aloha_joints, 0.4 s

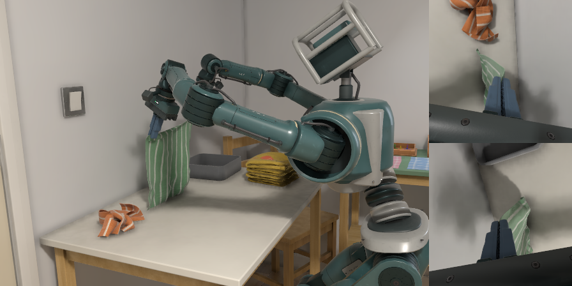R joints 115 18 -90 72 -89 91 -35, 580 -77 1047, 41 -1 -91, -91 1 -41, 2. L joints 116 32 -94 80 -89 88 -63, 584 173 1030, 41 1 -91, 86 -35 38, 2. Torso joints 250. Base. Camera -162 1244 1237, 44 -88 -19, -90 -44 -4
[2.019, 0.566, -1.632, 1.397, -1.546, 1.537, -1.096, 0.02, 2.015, 0.319, -1.569, 1.264, -1.558, 1.592, -0.615, 0.02, 0.250, 0.000, 0.000, 0.000]

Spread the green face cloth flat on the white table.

[1.983, 0.653, -1.646, 1.592, -1.552, 1.519, -0.985, 0.00, 1.990, 0.404, -1.604, 1.494, -1.543, 1.555, -0.461, 0.00, 0.250, 0.000, 0.000, 0.000]
